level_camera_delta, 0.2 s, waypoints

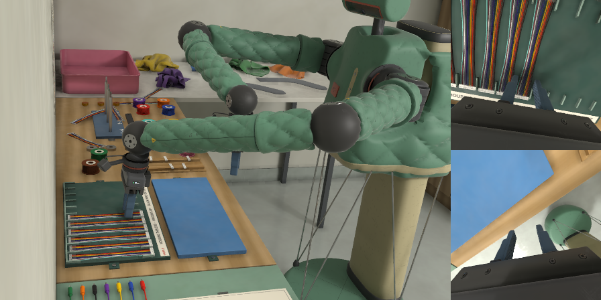R 86 668 1534, 0 100 0, 13 0 99, 43. L -201 738 1356, -12 99 -3, -27 0 96, 32. Base. Camera 1545, 3 37 93, 100 -9 0

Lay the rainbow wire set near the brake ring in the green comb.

R445502538500542500500 L501474504 B500500500
